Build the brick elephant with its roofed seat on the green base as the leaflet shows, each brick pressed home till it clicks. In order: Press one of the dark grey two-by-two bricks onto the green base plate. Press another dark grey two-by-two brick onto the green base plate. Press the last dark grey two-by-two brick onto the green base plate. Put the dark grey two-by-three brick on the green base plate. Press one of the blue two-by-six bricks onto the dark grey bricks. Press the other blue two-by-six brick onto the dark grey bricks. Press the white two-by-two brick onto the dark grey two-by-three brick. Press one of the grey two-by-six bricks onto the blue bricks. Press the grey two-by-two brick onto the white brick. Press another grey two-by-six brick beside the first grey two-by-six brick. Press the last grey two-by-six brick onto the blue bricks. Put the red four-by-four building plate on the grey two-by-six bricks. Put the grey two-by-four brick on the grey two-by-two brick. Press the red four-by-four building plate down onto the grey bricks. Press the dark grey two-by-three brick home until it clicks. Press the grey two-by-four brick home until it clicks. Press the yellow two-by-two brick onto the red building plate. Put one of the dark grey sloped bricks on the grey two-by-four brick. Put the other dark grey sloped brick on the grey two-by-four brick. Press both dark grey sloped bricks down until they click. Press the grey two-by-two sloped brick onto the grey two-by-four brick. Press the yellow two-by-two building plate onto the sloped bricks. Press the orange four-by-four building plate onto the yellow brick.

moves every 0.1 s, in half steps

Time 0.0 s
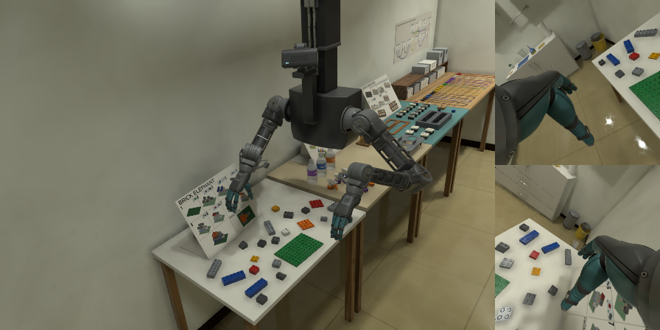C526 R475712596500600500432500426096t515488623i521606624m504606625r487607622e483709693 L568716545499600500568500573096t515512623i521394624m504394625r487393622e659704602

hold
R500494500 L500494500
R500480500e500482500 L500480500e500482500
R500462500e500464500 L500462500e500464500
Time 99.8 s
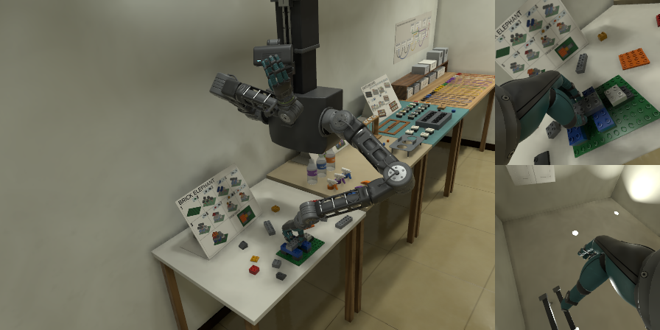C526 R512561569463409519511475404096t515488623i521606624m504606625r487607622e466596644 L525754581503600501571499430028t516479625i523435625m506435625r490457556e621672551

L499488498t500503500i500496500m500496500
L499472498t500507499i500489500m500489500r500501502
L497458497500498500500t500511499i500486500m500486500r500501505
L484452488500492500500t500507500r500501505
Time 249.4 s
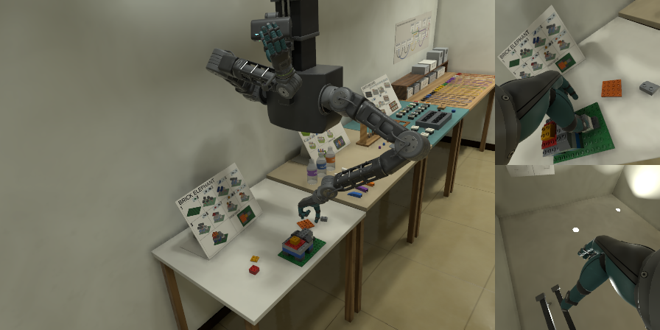C526 R512537569463409519511475404096t515488623i521606624m504606625r487607622e466572644 L545742602500600500583500444033t515486624i515420625m506456575r490460566e632643556

L559532591500480500500
L557532592500480500500
L559532591500482500500
L558532589500482500500
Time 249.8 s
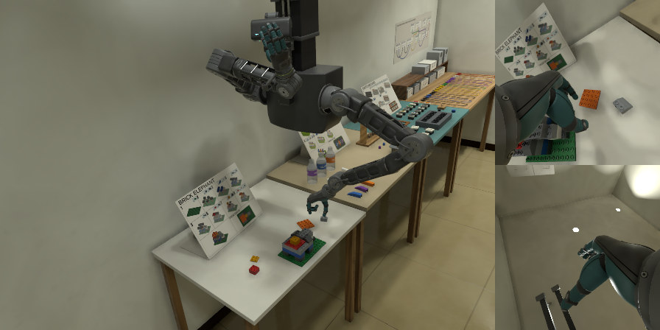C526 R512537569463409519511475404096t515488623i521606624m504606625r487607622e466572644 L557748621500600501590501456033t515486624i515420625m506456575r490460566e640649565

L554534582500482500500
L548534575500484500500
L539536559500488500500
L529534541500490500500
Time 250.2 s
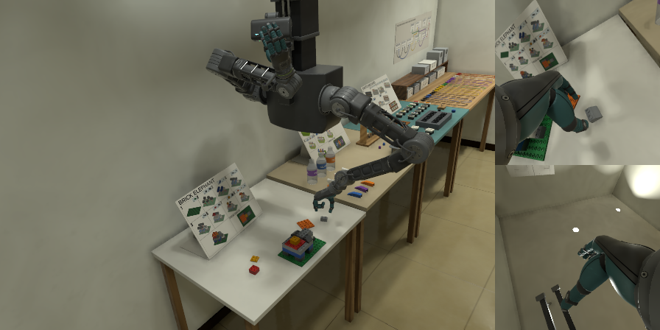C526 R512537569463409519511475404096t515488623i521606624m504606625r487607622e466572644 L565755634500600501594501466033t515486624i515420625m506456575r490460566e646655576

L515522521
hold
hold
hold
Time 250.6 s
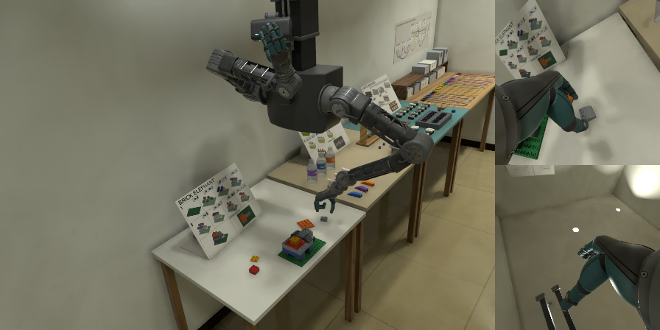C526 R512537569463409519511475404096t515488623i521606624m504606625r487607622e466572644 L566757636499600501595501468033t515486624i515420625m506456575r490460566e647657579

hold
L501526496498498501500t500495500i500505500
L500548492498496499500
L498550494t500495500i500505500
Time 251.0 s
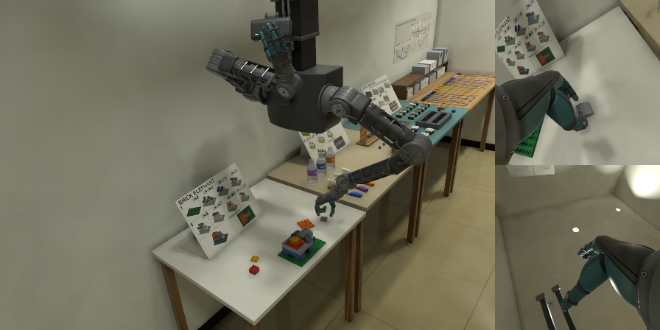C526 R512537569463409519511475404096t515488623i521606624m504606625r487607622e466572644 L566763635500600500595500469028t515483624i515424625m506456575r490460566e647660581

L499534496t500496500i500505500
L501520498t500497500i500505500
Lt500497500i500505500
Lt500497500i500506500
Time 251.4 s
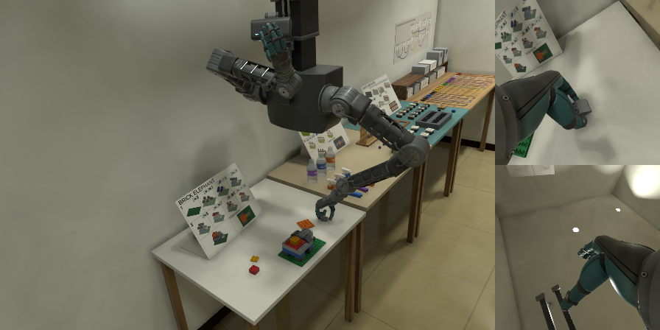C526 R512537569463409519511475404096t515488623i521606624m504606625r487607622e466572644 L566766635500600500595500470021t515479624i515429626m506456575r490460566e646662583

L500500500t500496500i500506500
Li500506500
Lt500496500i500506500
Li501505499m500500499r500500499
L500498500t501489498i502511497m500500497r500500497
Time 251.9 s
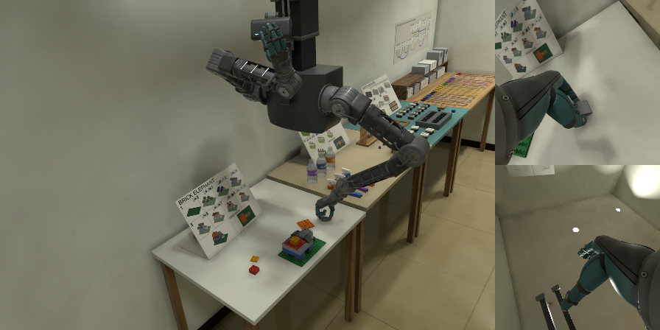C526 R512537569463409519511475404096t515488623i521606624m504606625r487607622e466572644 L566766635500600500595500470017t515477625i515434626m506456574r490460566e646662583

L499482498t502482495i503517494
L496464493500502500500t502481495i503517494m500500497r500500497
L484450475500508500500t502480495i503519494m500500497r500500497
L472446454500514500500m500500497
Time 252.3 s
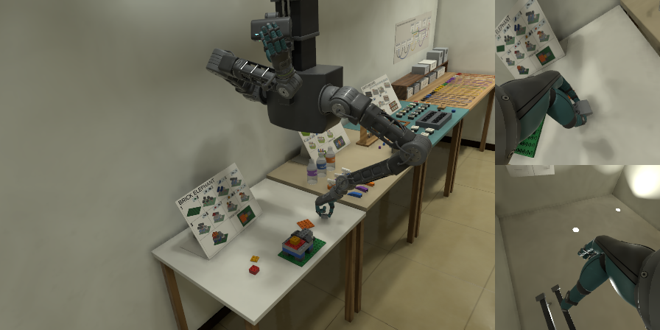C526 R512537569463409519511475404096t515488623i521606624m504606625r487607622e466572644 L565760633500600500595500468015t515476624i516435625m507456571r490459562e646659579

L457446434500518500500i502519494m500500497r500500497
L450450423500520500500m500500497r500500497
L446454418500520500500
L446456416501520502500m500500497r500499497
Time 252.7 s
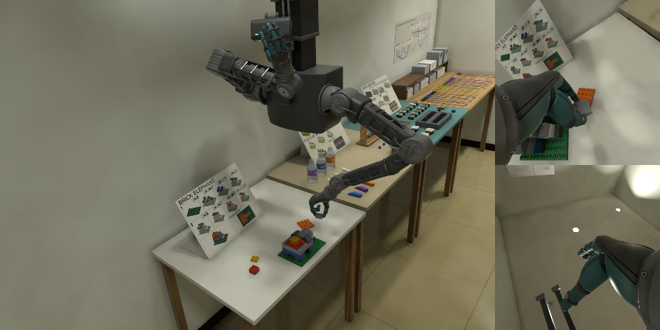C526 R512537569463409519511475404096t515488623i521606624m504606625r487607622e466572644 L556750619500600499589500455015t515476624i516435626m507456567r490459559e640651566

L446456416501520502500
L446456416500520500500m500500497
L446460418502520499500m500499498r500499499e462464457
L447466422502518499500e464470463
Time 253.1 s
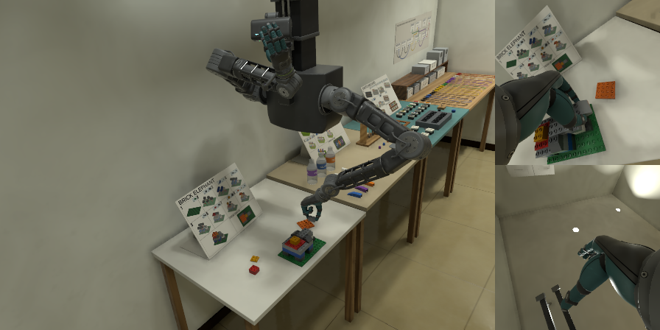C526 R512537569463409519511475404096t515488623i521606624m504606625r487607622e466572644 L546741602500600500582500442016t515476624i516435625m507456564r490458557e633643556

L452476429500516500500
L461490441500514500500
L476512463500510500500
L489526483
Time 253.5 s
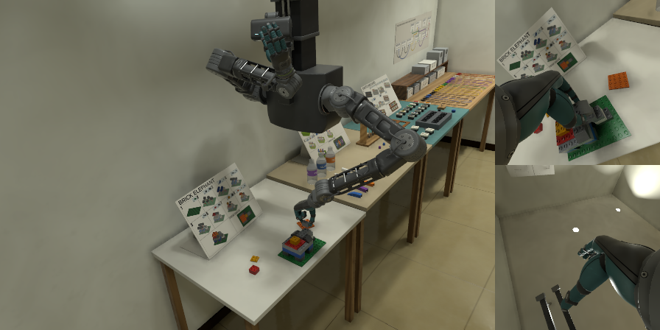C526 R512537569463409519511475404096t515488623i521606624m504606625r487607622e466571644 L538739590500600500576500435016t515476624i516435625m507455563r490458556e627641552

L497524497500502500500
hold
hold
hold
